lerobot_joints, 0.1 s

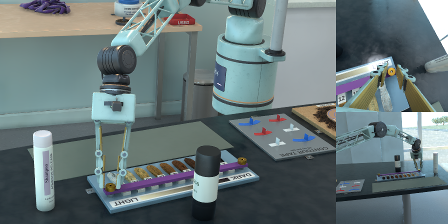R joints -44 73 40 18 43 -40, 863 898 66, 15 44 -89, 95 -30 1, 32. Torso joints 160. Camera 1169 2195 839, -31 -87 -39, -95 32 5
{"j1.pos": -43.8, "j2.pos": 73.1, "j3.pos": 40.5, "j4.pos": 18.3, "j5.pos": 43.1, "j6.pos": -39.5, "grip.pos": 18, "t1.pos": 160.5}

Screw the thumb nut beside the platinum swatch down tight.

{"j1.pos": -43.1, "j2.pos": 74.2, "j3.pos": 38.0, "j4.pos": 21.3, "j5.pos": 46.2, "j6.pos": -45.7, "grip.pos": 11, "t1.pos": 160.5}
